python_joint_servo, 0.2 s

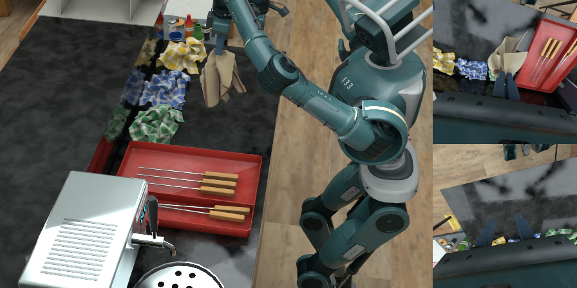R joints 119 57 -96 109 111 -102 54, 402 -251 194, 0 0 -100, 0 100 0, 44. L joints 122 1 -87 55 110 -108 57, 493 -12 313, 10 0 -99, 1 100 1, 4. Torso joints 417. Base. Camera 287 1540 1359, 10 -74 -67, -99 -14 1
right.servo_j([2.083, 0.988, -1.676, 1.906, 1.944, -1.775, 0.942])
right.gripper.move(0.044)
left.servo_j([2.126, 0.025, -1.515, 0.960, 1.914, -1.880, 0.995])
left.gripper.move(0.004)
torso.move(0.417)
base.move(0.000, 0.000, 0.000)

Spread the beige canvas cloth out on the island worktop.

left.gripper.move(0.006)
